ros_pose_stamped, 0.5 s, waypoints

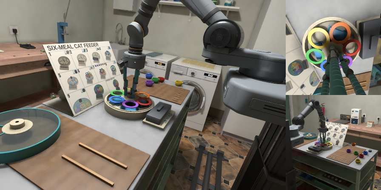R 549 -17 81, 0 0 -100, -88 -48 0, 34. Base. Camera 212 685 409, 33 -86 -39, -90 -41 13
pose: {position: {x: 0.5486, y: -0.0166, z: 0.0808}, orientation: {x: -0.860, y: 0.511, z: 0.001, w: 0.000}}
gripper: {position: 0.0339}
base: {forward: 0.0000, left: 0.0000, turn_left: 0.000}

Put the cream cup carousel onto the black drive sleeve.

pose: {position: {x: 0.5489, y: -0.0166, z: 0.0730}, orientation: {x: -0.857, y: 0.515, z: 0.000, w: 0.003}}
gripper: {position: 0.0245}
base: {forward: 0.0000, left: -0.0005, turn_left: 0.000}
